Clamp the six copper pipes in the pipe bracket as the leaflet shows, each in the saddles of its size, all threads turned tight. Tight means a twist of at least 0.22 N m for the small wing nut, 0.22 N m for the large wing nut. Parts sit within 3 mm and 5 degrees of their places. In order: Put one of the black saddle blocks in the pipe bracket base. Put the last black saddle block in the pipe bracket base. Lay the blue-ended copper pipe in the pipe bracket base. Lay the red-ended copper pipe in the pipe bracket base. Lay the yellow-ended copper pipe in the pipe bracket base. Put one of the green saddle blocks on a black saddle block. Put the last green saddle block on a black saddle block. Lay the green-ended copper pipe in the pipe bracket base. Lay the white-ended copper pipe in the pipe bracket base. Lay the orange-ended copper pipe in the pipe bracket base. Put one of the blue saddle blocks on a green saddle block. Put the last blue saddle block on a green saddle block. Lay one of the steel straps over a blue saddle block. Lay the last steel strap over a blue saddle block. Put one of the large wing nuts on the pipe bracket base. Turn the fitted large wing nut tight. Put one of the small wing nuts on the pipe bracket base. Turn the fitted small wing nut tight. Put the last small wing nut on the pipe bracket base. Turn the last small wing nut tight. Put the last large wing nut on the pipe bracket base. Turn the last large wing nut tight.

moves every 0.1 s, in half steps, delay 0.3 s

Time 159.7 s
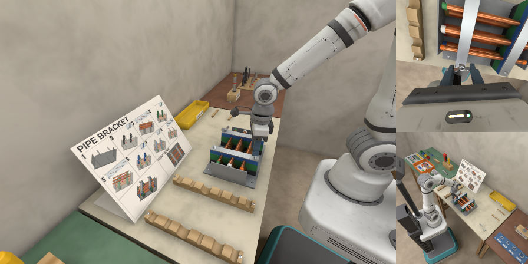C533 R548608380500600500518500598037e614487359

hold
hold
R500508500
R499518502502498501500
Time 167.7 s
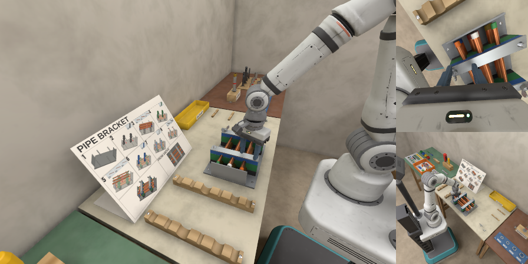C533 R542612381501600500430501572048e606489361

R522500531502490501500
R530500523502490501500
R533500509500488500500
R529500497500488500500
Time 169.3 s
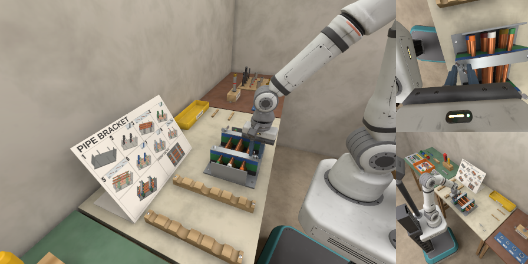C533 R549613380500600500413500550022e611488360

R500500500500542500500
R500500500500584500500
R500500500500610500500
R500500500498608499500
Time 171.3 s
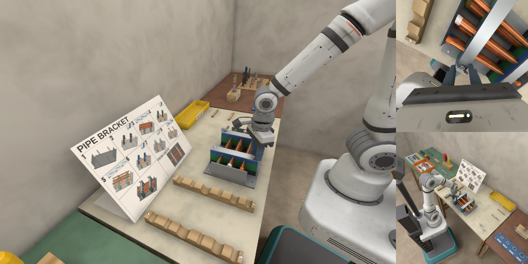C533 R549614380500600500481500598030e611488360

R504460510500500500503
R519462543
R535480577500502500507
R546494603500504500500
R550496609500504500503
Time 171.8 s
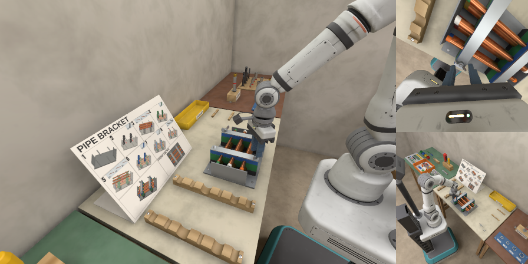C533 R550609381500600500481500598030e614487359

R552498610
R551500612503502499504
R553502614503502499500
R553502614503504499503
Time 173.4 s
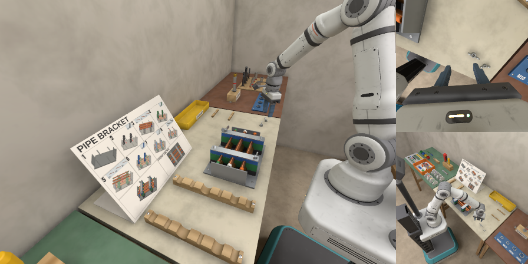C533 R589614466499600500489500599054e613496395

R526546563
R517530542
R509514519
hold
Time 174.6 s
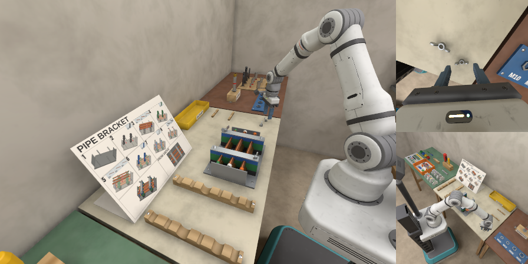C533 R598629487500600500491500600054e613509417

R501522498
R500516500
hold
hold
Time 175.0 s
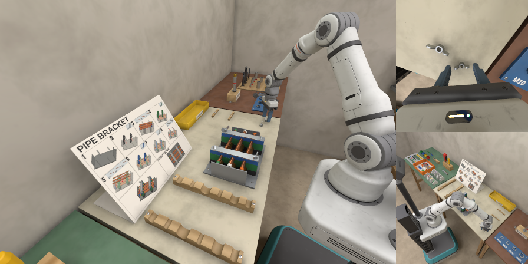C533 R597634487500600500491500600054e613512420

hold
R500500500500500500460
R500500500500500500460
R500500500500500500460
R500498500500500500460
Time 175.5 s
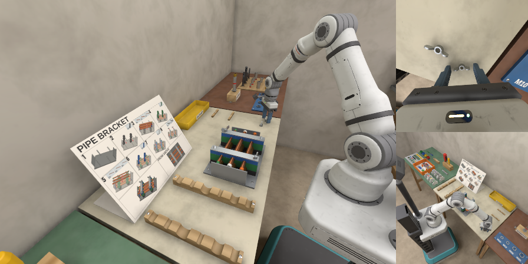C533 R597636487500600500491500600054e612513421

R500500500500500500462
hold
hold
hold
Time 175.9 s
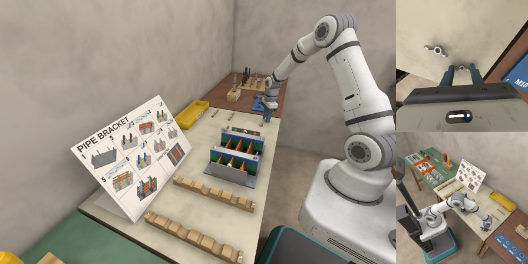C533 R597636487500600500491500600037e612513421

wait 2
R501480498
R500458496
R493432484500504500500
R487418469500508500500
R478414448500514500500
R471420430500520500500
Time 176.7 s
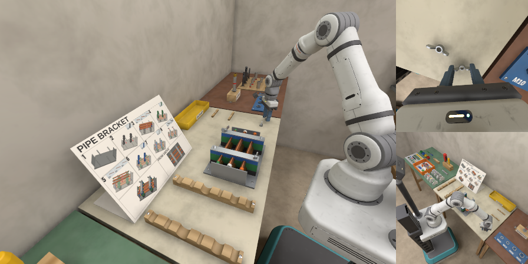C533 R597634487500600500491500600037e613511419

R464434418500524500500
R459446410498524499500
R458462403497526501500
R455476399499526502500
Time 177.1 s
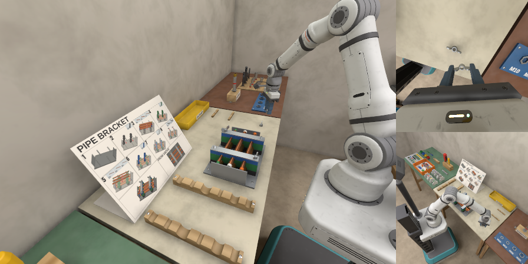C533 R593616477500600501500499600037e613501405

R456490397500528500500
R454498397498528499500
R454500395497526501500
R454500395499526502500
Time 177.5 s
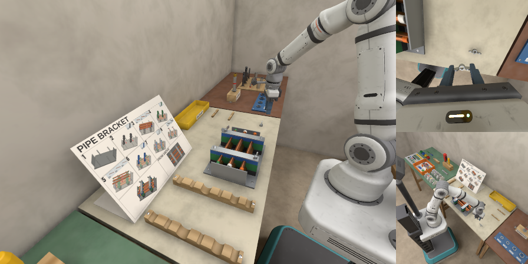C533 R585608458500600501518499598037e613493389

R454500395499526502500
R454500397498526499500
R455500404497526501500
R460500412499524502500
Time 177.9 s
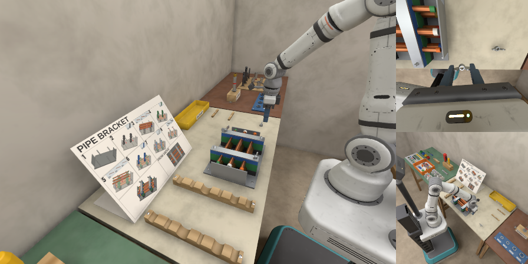C533 R576607438500600501536499593037e614489376

R470500431499518502500
R480500453500512500500
R488500476
R495500487
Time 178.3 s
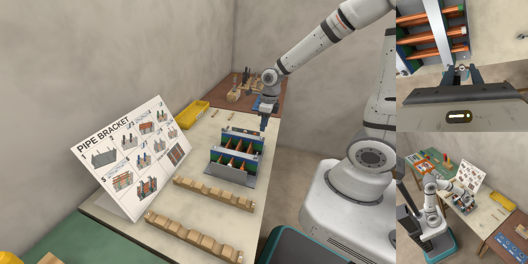C533 R567607418501600500552499585037e615487367

hold
R498500499
hold
R500500500500502500500
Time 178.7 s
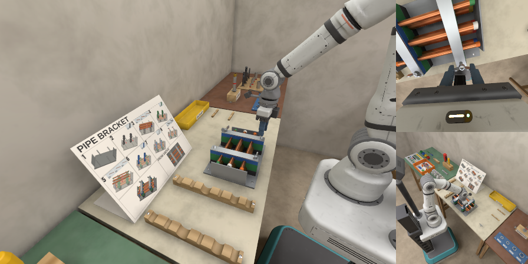C533 R564607411501600501557499582037e616487364

hold
hold
hold
R498510499
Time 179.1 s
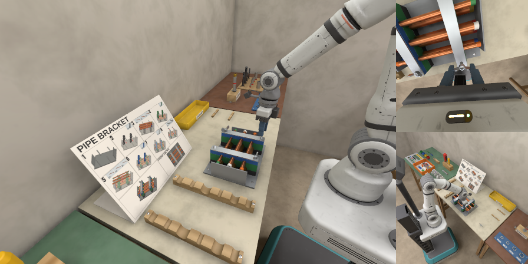C533 R564608411501600500557499582037e616487364

R498518499499498502500
R498522499
R500516500
R500512500
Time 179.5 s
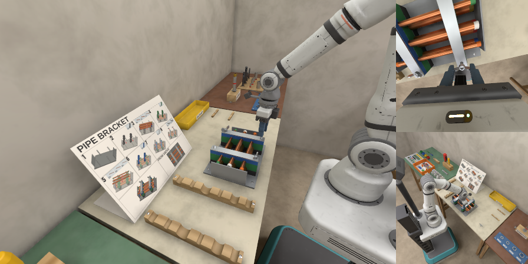C533 R564609411501600500557499582037e616487364

R500510500
hold
R498502499
hold
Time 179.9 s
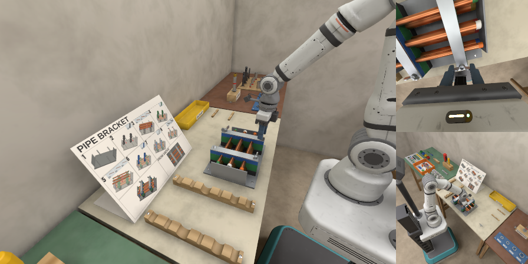C533 R564612411500600500557500582038e614488366

hold
R498502499500500500510
R498502499500500500509
hold
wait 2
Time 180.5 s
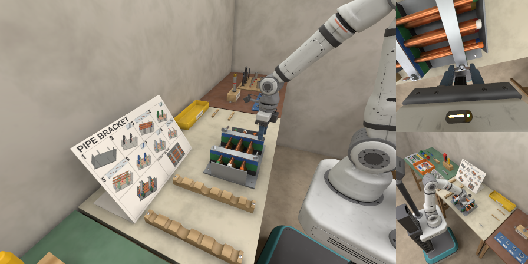C533 R564612411500600500557500582037e613488367

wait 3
R513496495
R523492490
R530492500
R524494516
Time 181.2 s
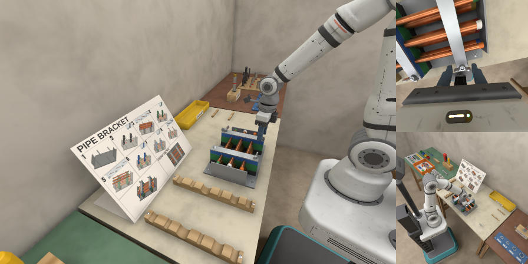C533 R564613411500600500557500582046e613488367

R498498527500496500500
R472500527500492500500
R464500529500490500500
R469500535500490500500
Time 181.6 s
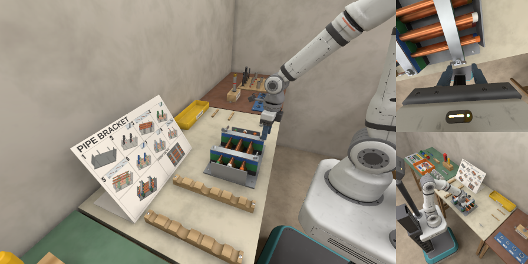C533 R569611411500600500557500582046e617487365

R487500536500490500500
R502500531502488501500
R518500525502488501500
R528500516502488501500
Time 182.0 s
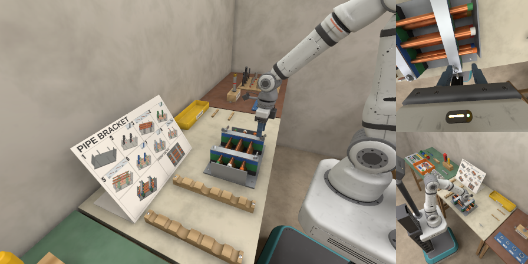C533 R564611416500600500552500585046e612488369

R537500500500490500500
R536500487500490500500
R531500478501488498500
R520500472501488498500
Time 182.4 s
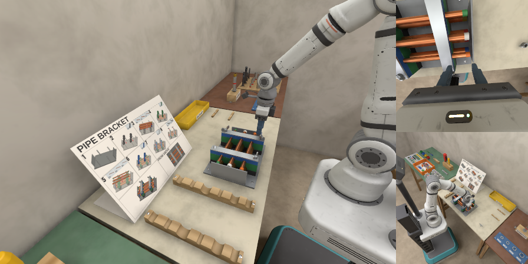C533 R566611422500600500544500590047e612489371

R502500468500488500500
R488500471500490500500
R474500479498490499500
R464500487498488499500
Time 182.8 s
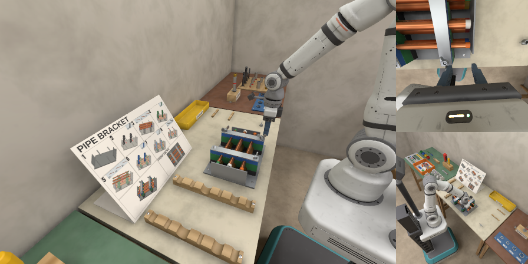C533 R572611418500600500538500593046e616488368

R458500502500488500500
R457500515499488502500
R463500526499490502500
R476500531499490502500
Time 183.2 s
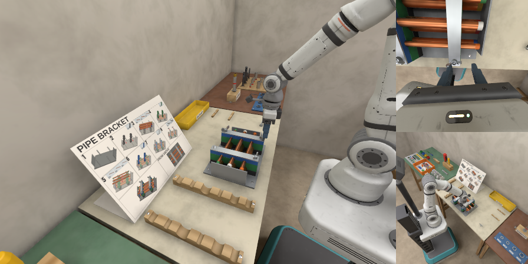C533 R568611414501600500531500595046e615488367

R496500531502490501500
R509498530502490501500
R525500523500490500500
R534500512500488500500
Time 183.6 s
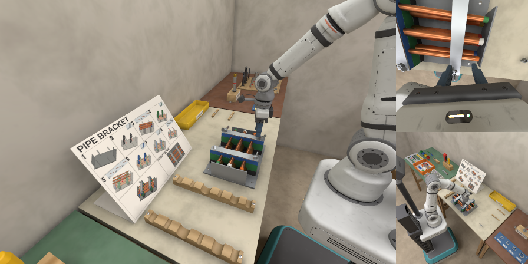C533 R561612418500600499523501597048e610489371

R538500498502488501500
R536500487502488501500
R526500478500490500500
R511500472501490498500
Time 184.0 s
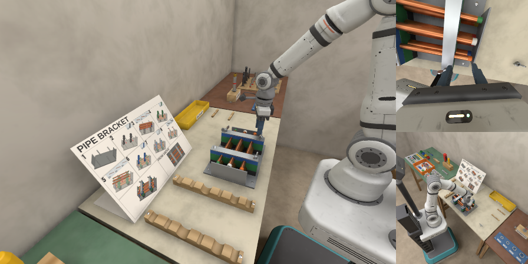C533 R565612422500600499516501599047e611489372

R495500470501488498500
R484500470498488499500
R470500477498488499500
R460500488498490499500
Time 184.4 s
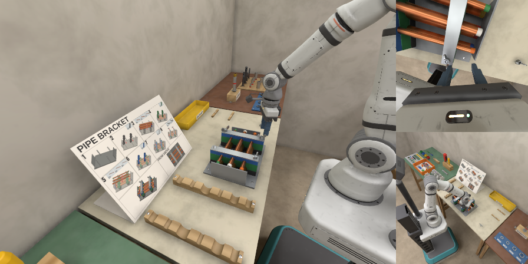C533 R570612419499600500509500600045e615488369

R455500503500490500500
R457500515499490502500
R470500525499488502500
R486500529500488500500
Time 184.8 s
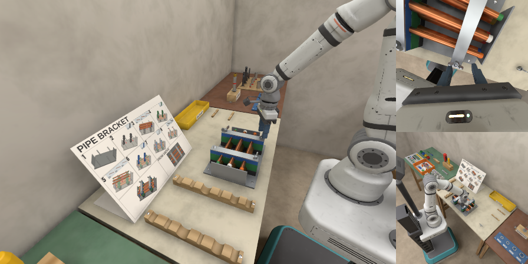C533 R565612415501600500501500600046e613488368

R502500531502490501500
R516500530502490501500
R528500520502490501500
R536500508500488500500
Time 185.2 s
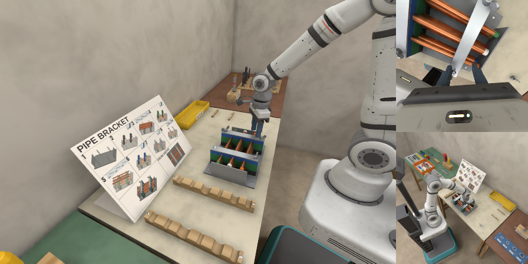C533 R559612418500600499492501600047e609489372

R538500496500488500500
R533500488500488500500
R519500475500490500500
R506500470501490498500
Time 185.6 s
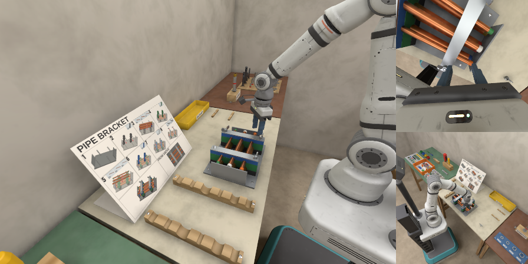C533 R563612422500600500486500599046e610489373

R490500468501488498500
R476500469500488500500
R464500477498488499500
R457500489498490499500
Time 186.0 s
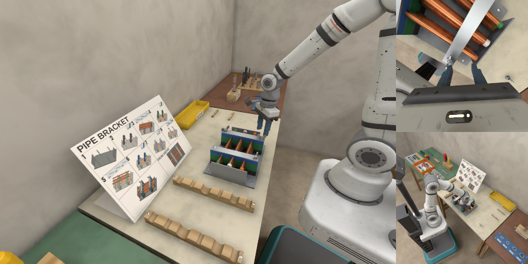C533 R567612419500600500478500598045e613488369

R456500501500490500500
R464500513499490502500
R479500524499488502500
R492500531499490502500
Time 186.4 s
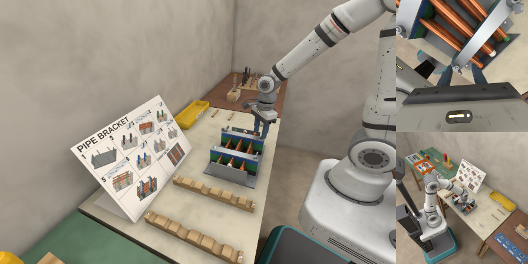C533 R562612414501600500470500595046e611488369

R508500533502490501500
R523500529502490501500
R534500518502488501500
R537500509500488500500
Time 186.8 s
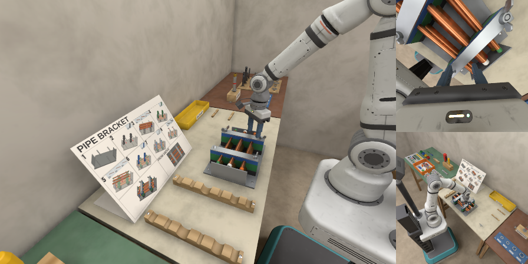C533 R557612418500600499463501593047e608490372

R535500495501488498500
R525500482500488500500
R511500472500488500500
R503500467500490500500
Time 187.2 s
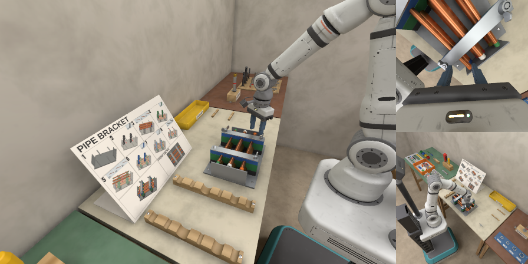C533 R562612422500600500456500590046e610489373

R492500467501490498500
R484500470499490497491
R490502477498492499500
R499504480497496501477
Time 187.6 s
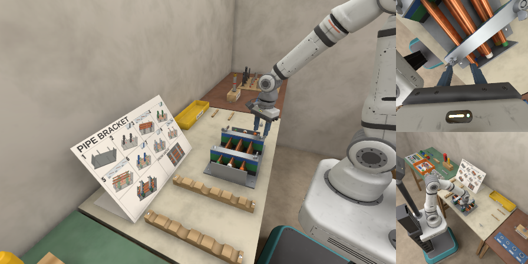C533 R565612418499600500450499586046e612488370

R506504485499492502500
R504504491500488500500
R500502494500488500500
hold
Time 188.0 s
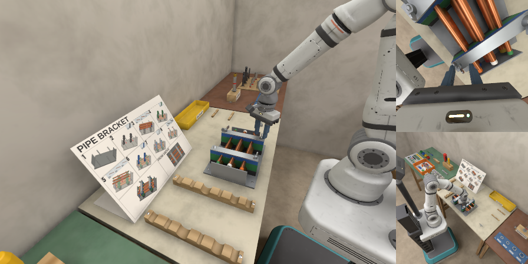C533 R564613413500600500445500583029e613488368

hold
hold
R500500500500544500500
R500500500500586500500
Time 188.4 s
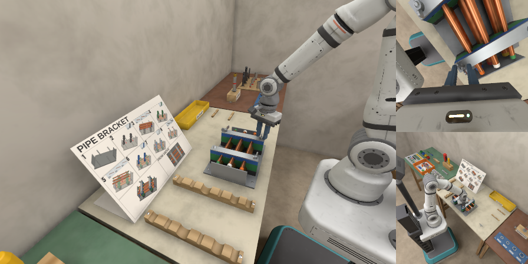C533 R564613411500600500439500580023e613488367

R500500500500610500500
R500500500500608500500
R500500500500590500500
R500500500499566502500
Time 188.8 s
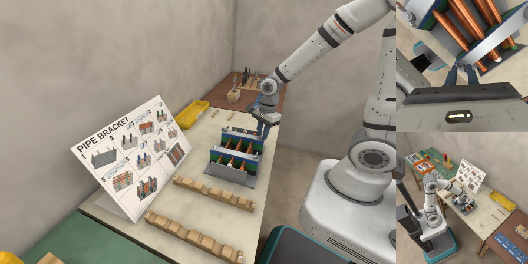C533 R564613411500600500463500593023e613488367

R500500500499546502500
R500500500500532500500
R500500500500518500500
hold
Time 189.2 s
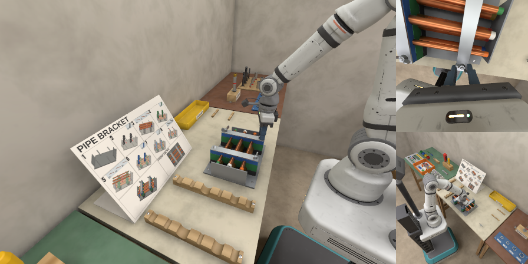C533 R564613411500600500523500597025e613488367

hold
R500500500500488500504
R500500500500476500500
R500500500500478500500
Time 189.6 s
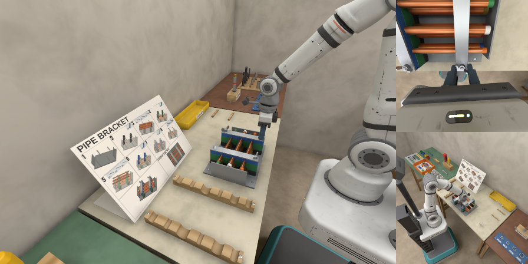C533 R564613411500600500536500593026e613488367

hold
hold
hold
hold
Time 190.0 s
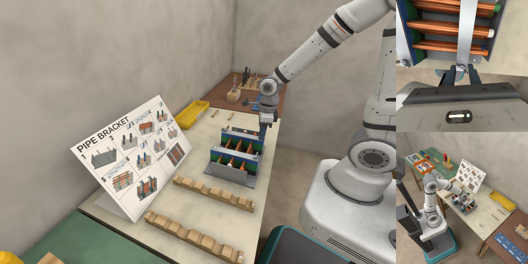C533 R564613411500600500525500597030e613488367

hold
R502480505
R507460516500502500509
R517448544500504500500
R526452573500506500518
R535472599500508500500
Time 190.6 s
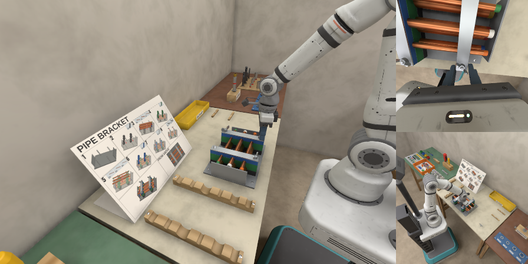C533 R564612411500600500524500597030e613488367

R540496607500510500524
R541518610501510498500
R540532609501510498523
R537546606501510498500
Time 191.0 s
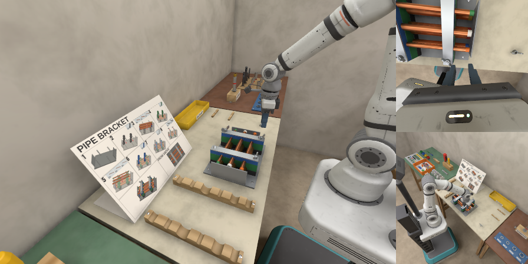C533 R569603424499600500528500596030e616487367

R534558601500510500508
R533566598503510499500
R535568594503510499503
R533564589503508499500
